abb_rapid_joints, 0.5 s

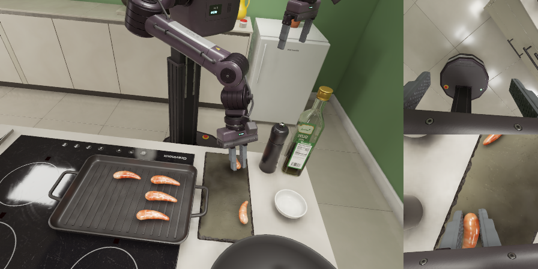R joints 88 49 -105 75 -58 -13 133, 636 -351 33, 36 -11 -93, -29 -96 0, 21. L joints 149 -9 -141 82 -31 64 -171, 512 -28 307, 0 0 -100, 0 -100 0, 110. Torso joints 795. Camera 924 -775 567, -56 51 -65, 64 77 6
T_ROB_R: MoveAbsJ [87.6,48.5,-104.7,75.4,-57.6,-12.9,133.0], vmax, fine, tool0;
T_ROB_R: g_MoveTo 20.9;
T_ROB_L: MoveAbsJ [148.6,-8.8,-141.4,82.5,-31.0,64.1,-170.8], vmax, fine, tool0;
T_ROB_L: g_MoveTo 110.0;
Set_torso [795.2];

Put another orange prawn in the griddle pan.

T_ROB_R: MoveAbsJ [90.7,49.6,-102.6,77.1,-62.5,-12.4,133.5], vmax, fine, tool0;
T_ROB_R: g_MoveTo 19.2;
